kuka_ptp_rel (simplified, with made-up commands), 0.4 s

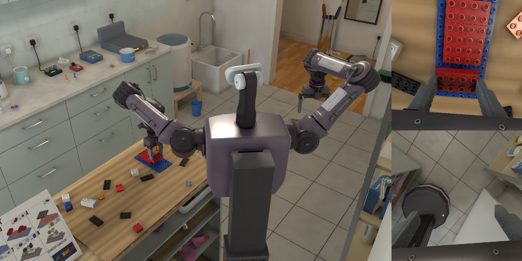R joints -8 137 12 108 -73 44 123, 422 -380 335, 0 0 -100, 0 -100 0, 110. L joints -52 133 19 101 -46 18 2, 466 368 76, 0 0 -100, 73 -69 -1, 57. Torso joints 787. Base. Camera -1078 221 1270, 82 -3 -56, -5 -100 -2

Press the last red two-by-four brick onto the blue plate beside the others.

R: PTP_REL {A1 -0.08, A2 0.02, A3 0.01, A4 -0.06, A5 0.03, A6 0.01, A7 -0.01}
L: PTP_REL {A1 -0.51, A2 0.61, A3 0.35, A4 -0.67, A5 0.19, A6 0.33, A7 -0.12}
L: GRIP(46.8)
